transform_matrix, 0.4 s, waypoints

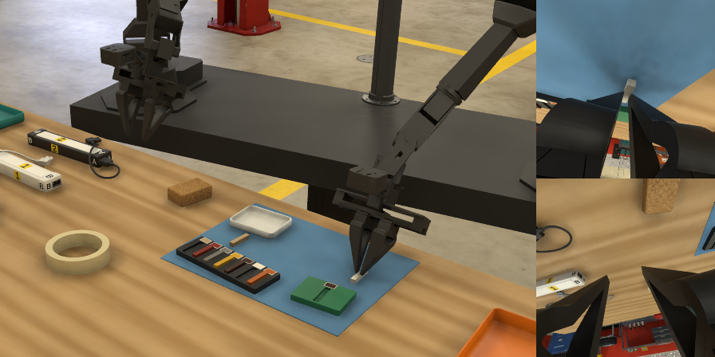R 425 -257 124, 41 -8 -91, 23 97 2, 40. L 506 199 20, 56 -10 -82, 18 98 0, 7. Camera 1523 501 657, -82 -37 -43, -43 90 3
right matrix: -0.882 0.227 0.413 0.425 0.215 0.974 -0.078 -0.257 -0.420 0.020 -0.907 0.124; gripper: 0.040
left matrix: -0.808 0.178 0.562 0.506 0.146 0.984 -0.102 0.199 -0.571 0.000 -0.821 0.020; gripper: 0.007

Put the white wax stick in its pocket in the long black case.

right matrix: -0.886 0.228 0.405 0.425 0.212 0.974 -0.084 -0.257 -0.413 0.012 -0.911 0.123
left matrix: -0.808 0.178 0.562 0.507 0.146 0.984 -0.101 0.199 -0.571 0.000 -0.821 0.023; gripper: 0.002
